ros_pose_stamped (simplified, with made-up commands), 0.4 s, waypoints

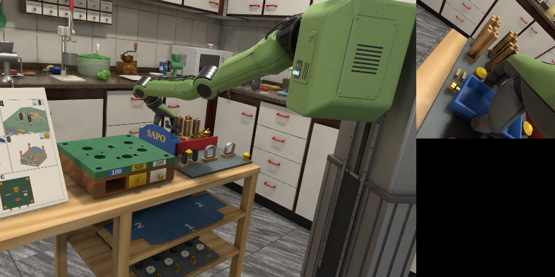R 374 -630 842, -4 7 -100, -89 -45 0, 52, tips 15 14 124, 23 81 125, 6 81 125, -10 41 60. Base. Camera 451 678 1225, -19 -94 -28, -98 16 12
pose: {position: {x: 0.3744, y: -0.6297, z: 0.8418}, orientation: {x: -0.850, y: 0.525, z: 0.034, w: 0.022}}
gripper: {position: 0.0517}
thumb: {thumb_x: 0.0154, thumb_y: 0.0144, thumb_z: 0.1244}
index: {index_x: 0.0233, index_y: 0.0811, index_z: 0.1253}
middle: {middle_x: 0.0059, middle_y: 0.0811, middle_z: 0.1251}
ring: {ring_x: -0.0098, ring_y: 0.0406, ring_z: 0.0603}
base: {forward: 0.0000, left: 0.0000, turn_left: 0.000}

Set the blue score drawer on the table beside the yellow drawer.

pose: {position: {x: 0.3745, y: -0.6301, z: 0.8626}, orientation: {x: -0.850, y: 0.525, z: 0.035, w: 0.021}}
gripper: {position: 0.0370}
thumb: {thumb_x: 0.0184, thumb_y: 0.0518, thumb_z: 0.1134}
index: {index_x: 0.0217, index_y: 0.0602, index_z: 0.1216}
middle: {middle_x: 0.0058, middle_y: 0.0620, middle_z: 0.1201}
ring: {ring_x: -0.0099, ring_y: 0.0416, ring_z: 0.0569}
